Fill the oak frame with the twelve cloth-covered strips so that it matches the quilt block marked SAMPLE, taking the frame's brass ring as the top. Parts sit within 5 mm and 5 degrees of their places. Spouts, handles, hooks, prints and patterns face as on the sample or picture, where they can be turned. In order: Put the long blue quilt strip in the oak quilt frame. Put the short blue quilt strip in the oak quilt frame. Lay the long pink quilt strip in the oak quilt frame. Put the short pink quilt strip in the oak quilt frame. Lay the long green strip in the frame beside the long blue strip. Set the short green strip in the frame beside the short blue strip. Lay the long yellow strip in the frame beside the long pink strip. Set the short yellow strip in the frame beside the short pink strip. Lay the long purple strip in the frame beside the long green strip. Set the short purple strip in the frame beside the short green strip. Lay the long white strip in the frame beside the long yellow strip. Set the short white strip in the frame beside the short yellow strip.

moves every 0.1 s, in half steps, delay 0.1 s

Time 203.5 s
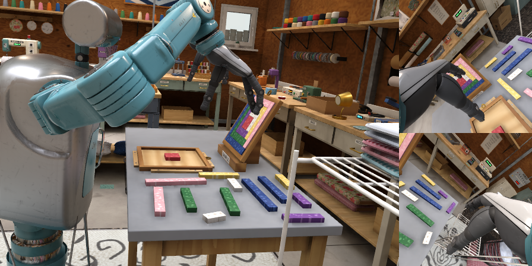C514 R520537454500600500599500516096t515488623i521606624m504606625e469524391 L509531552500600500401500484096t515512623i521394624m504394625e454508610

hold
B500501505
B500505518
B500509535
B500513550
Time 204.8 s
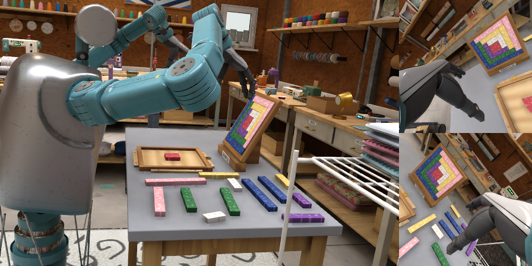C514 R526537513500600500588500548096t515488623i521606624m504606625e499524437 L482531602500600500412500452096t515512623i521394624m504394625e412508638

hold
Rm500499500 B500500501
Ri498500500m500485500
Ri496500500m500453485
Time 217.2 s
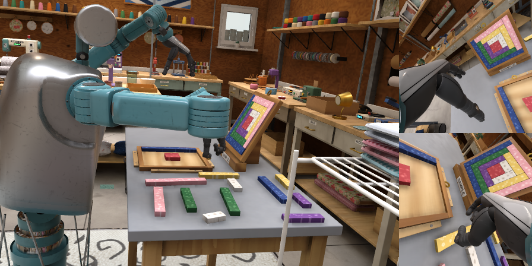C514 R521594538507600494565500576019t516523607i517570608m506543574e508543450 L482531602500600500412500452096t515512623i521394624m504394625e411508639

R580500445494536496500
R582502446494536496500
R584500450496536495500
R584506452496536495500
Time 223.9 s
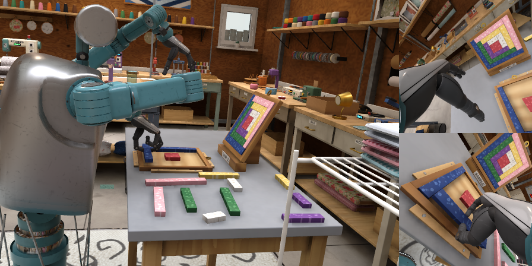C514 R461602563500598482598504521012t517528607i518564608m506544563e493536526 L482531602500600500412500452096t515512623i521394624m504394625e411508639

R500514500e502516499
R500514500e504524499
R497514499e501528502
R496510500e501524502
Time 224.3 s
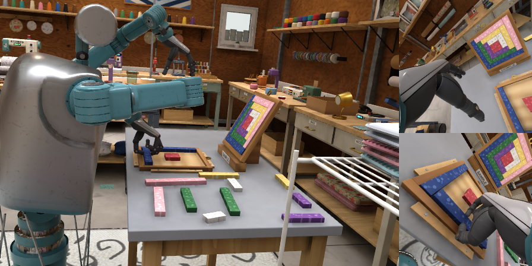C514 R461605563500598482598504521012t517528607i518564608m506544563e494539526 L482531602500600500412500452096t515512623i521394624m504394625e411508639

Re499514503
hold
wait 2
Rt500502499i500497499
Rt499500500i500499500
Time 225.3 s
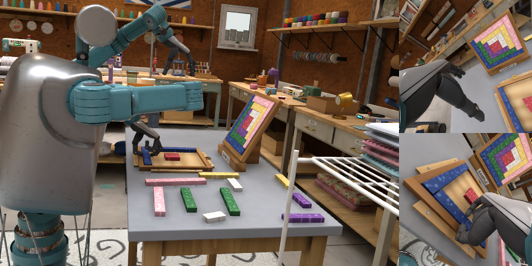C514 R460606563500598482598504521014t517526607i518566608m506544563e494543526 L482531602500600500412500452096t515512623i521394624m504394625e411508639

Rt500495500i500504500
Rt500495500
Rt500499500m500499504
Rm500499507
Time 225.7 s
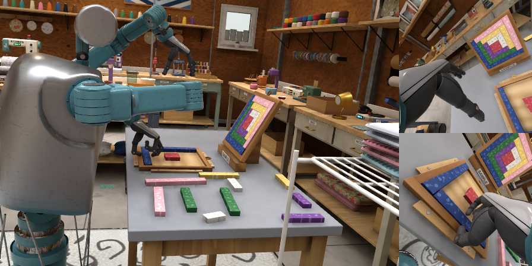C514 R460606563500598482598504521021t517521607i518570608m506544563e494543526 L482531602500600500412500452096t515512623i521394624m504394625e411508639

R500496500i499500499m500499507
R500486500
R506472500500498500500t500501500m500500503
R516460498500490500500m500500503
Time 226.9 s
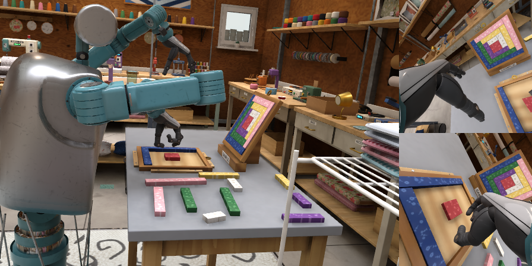C514 R481595558506599488579503562019t517523607i517570607m506543574e508532500 L482531602500600500412500452096t515512623i521394624m504394625e411508639

R553500465503462503500e517504385
R547500461503462501500e508502384
R541500455503462501500
R534500449503460503500
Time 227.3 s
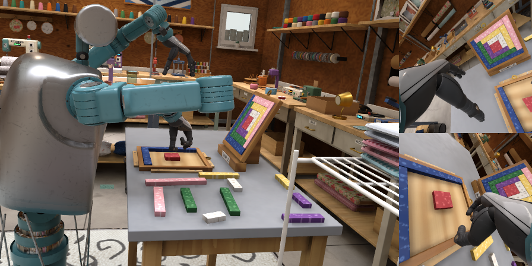C514 R492594551507599492558502581019t517523607i517570607m506543574e512533475 L482531602500600500412500452096t515512623i521394624m504394625e411508639

R526500443504460505500
R518500438503462503500
R509500437501462504500
R502502437500462504500
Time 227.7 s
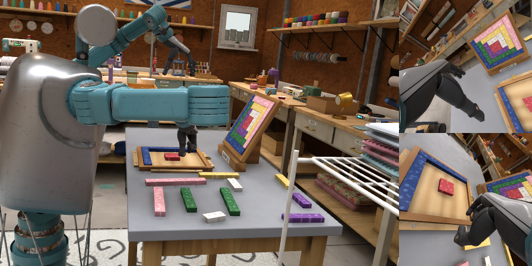C514 R497594539506600497533501595019t517523607i517570607m506543574e508536450 L482531602500600500412500452096t515512623i521394624m504394625e411508639

R496500437501462504500
R490500438501460504500
R484506440501460504500
R483516442500462504500
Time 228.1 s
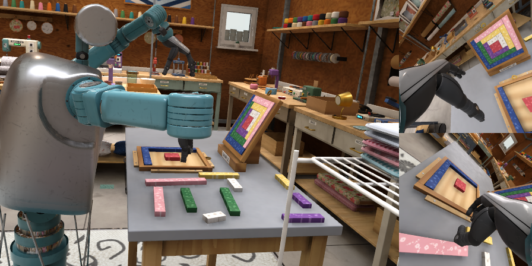C514 R495594525504600499504500600019t517523607i517570607m506543574e498540431 L482531602500600500412500452096t515512623i521394624m504394625e411508639

R482524445500464504500
R481526449500466504500
R483524459499472503500
R488520473498480501500
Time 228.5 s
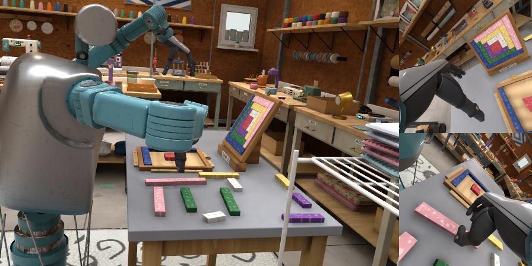C514 R491599514500600500479500598019t517523607i517570607m506543574e489544421 L482531602500600500412500452096t515512623i521394624m504394625e411508639

R493514486500488500500
R496508495
hold
R500500500
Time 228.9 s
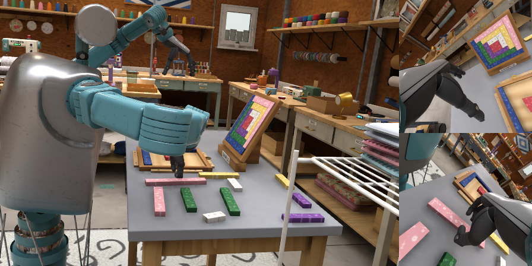C514 R490602511500600501472500596019t517523607i517570607m506543574e487545419 L482531602500600500412500452096t515512623i521394624m504394625e411508639

hold
R500508500
R500522500498500501500
R500530500
R502526499
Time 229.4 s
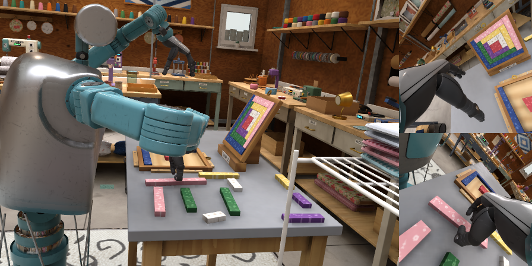C514 R490605511500600500472500596019t517523607i517570607m506543574e488545419 L482531602500600500412500452096t515512623i521394624m504394625e411508639

R502516499
hold
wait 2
Rt500505499i500495500
hold
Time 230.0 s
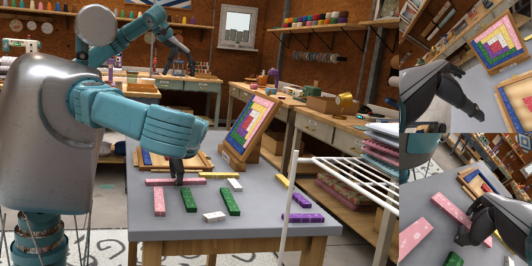C514 R490608511500600500472500596019t517523607i517570607m506543574e488546420 L482531602500600500412500452096t515512623i521394624m504394625e411508639

hold
Rt500502500i500495500
hold
Rt500498500i500499500
Rt500501499i501498498m500500498
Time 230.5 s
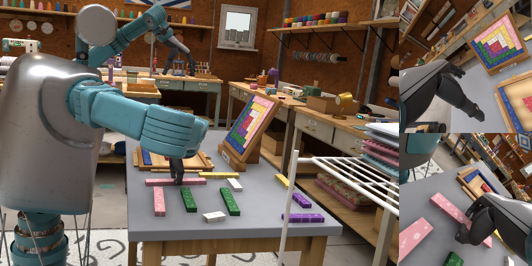C514 R490608511500600500472500596012t517527606i517565608m506543574e488546420 L482531602500600500412500452096t515512623i521394624m504394625e411508639

Rt500503498i501496497m500500497
Rt500503499i500497499m500500497
Rt500503499i500496499m500500497
R500496500t500504499m500500497
R500486500i501494498m500500497
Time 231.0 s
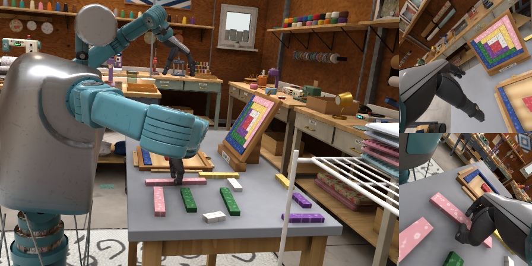C514 R490608511500600500472500596011t517528606i518565608m506543570e488546420 L482531602500600500412500452096t515512623i521394624m504394625e411508639

R500472504t500505498i501493498m500500497
R499460515
R501458536500502500500m500500497
R501464561499504503500e551472556
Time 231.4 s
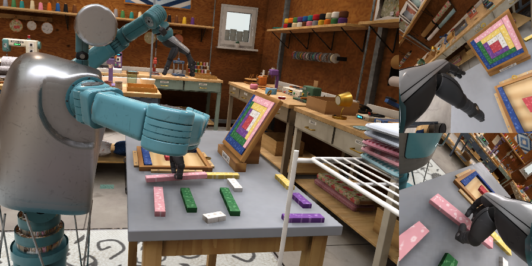C514 R490602513500600500472500596011t517528607i517565608m506543567e489545420 L482531602500600500412500452096t515512623i521394624m504394625e411508639

R500472585499506503500e565466578
R500480603501506502500m500501498e568464596
R500494604501506502500
R500508598501506502500
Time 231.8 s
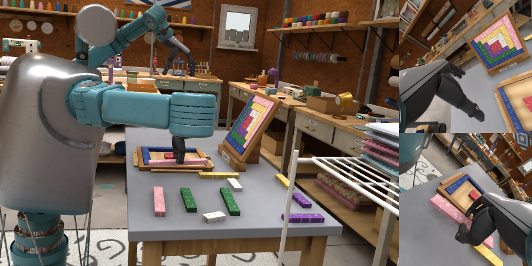C514 R490596529498600499476501597011t517528607i517564608m506543564e501539436 L482531602500600500412500452096t515512623i521394624m504394625e411508639

R499518579501506502500
R501520555
R500516530503502501500
R500508511
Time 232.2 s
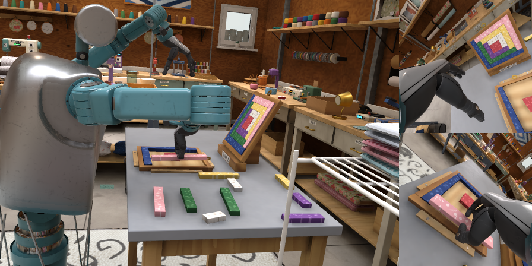C514 R490599547497600498479501598012t517528607i517564608m506544563e509537454 L482531602500600500412500452096t515512623i521394624m504394625e411508639

hold
hold
R503506501501500502500
R503512501500498506500
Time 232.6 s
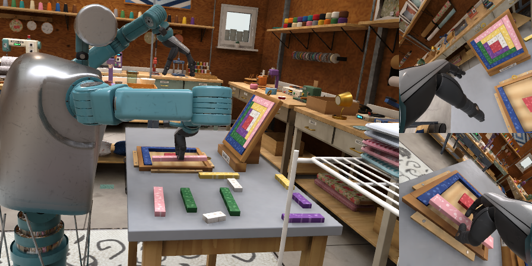C514 R490600548497600499480500598012t517528607i517564608m506544563e510538456 L482531602500600500412500452096t515512623i521394624m504394625e411508639

R503514501
R500512500
R500516500
R499518498
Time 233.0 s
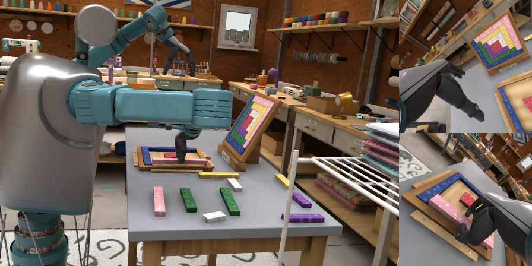C514 R490602548494600499479499598012t517528607i517564608m506544563e510540456 L482531602500600500412500452096t515512623i521394624m504394625e411508639

R501516497
R502510495
hold
hold
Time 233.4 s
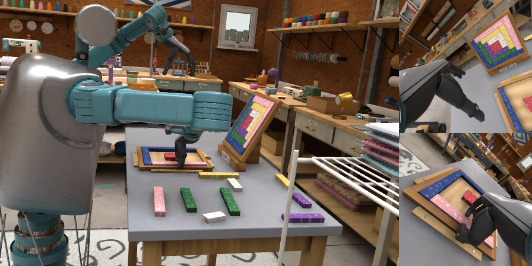C514 R490606548494600499479499598012t517528607i517564608m506544563e510542456 L482531602500600500412500452096t515512623i521394624m504394625e411508639

hold
Rt500503499i500496499
Rt500501500i500499500
Rt500499500i500501500
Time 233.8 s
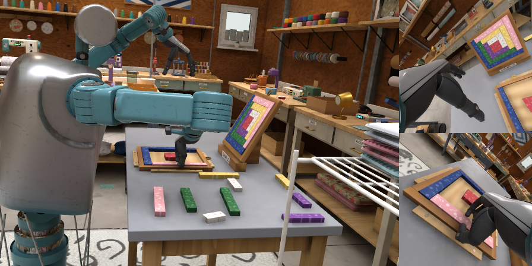C514 R490606548494600499479499598012t517528607i517565609m506544563e510542455 L482531602500600500412500452096t515512623i521394624m504394625e411508639

Rt500498500i500502500
Rt500497500i500503500
Rt500496500i500504500
Rt499496500i499505499m500499505
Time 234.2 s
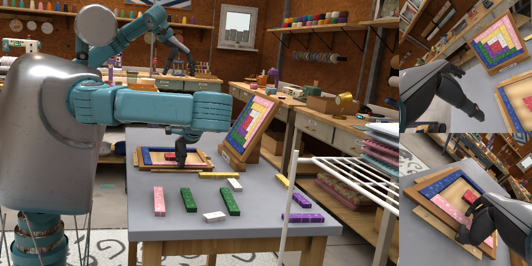C514 R490606548494600499479499598015t517526607i517567609m506544563e510542455 L482531602500600500412500452096t515512623i521394624m504394625e411508639

Rm500500506
Ri500502499m500500506
Rm500500506
R500494500m500500505
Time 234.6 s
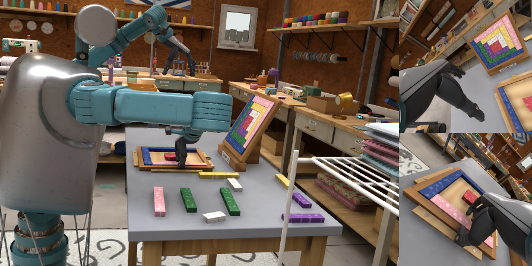C514 R490606548494600499479499598020t516522607i517571608m506544569e510542455 L482531602500600500412500452096t515512623i521394624m504394625e411508639

R500484500m500500504
R499472492500496500500t501501500
R497462482500488500500e493480481
R494460466501480497500
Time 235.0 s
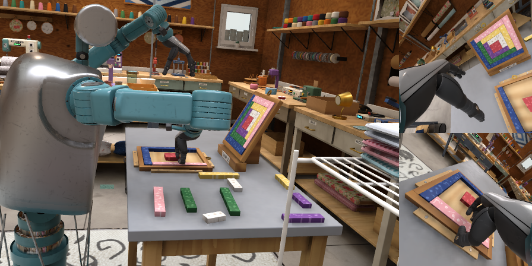C514 R490601546494600499477499597020t517523607i517571608m506544574e510540454 L482531602500600500412500452096t515512623i521394624m504394625e411508639

R492464450500472496500
R492474439502466495500
R492486437502462495500
R491496435502460495500
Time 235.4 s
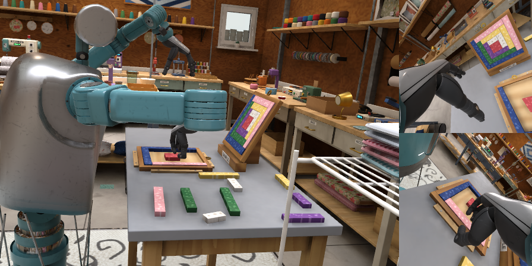C514 R489594535498600500456499590019t517523607i517571608m506544574e506539445 L482531602500600500412500452096t515512623i521394624m504394625e411508639

R491500435502460495500
R493500434502462495500
R493500434502462495500
R493500434502462495500
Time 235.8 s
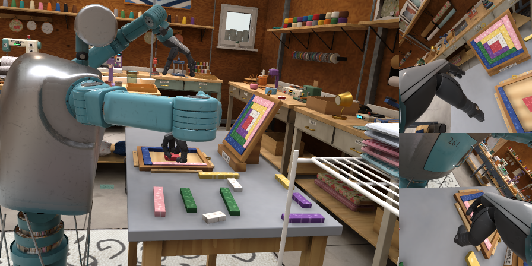C514 R487594521502600502433499574019t517523607i517571608m506544574e501542435 L482531602500600500412500452096t515512623i521394624m504394625e411508639

R491500435505460496500
R491500435505460496500
R493502434505462496500
R493500434505462496500
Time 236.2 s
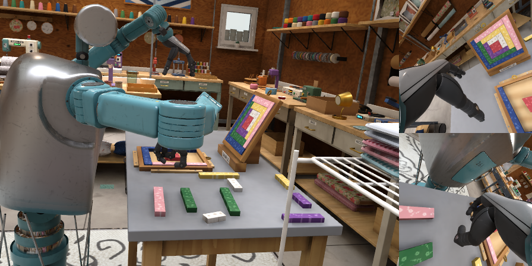C514 R485594507504600507414499551019t517523607i517571608m506544574e494544426 L482531602500600500412500452096t515512623i521394624m504394625e411508639

R493500434503462497500
R493500434504462499500
R493502434506462498500
R495508434506460498500
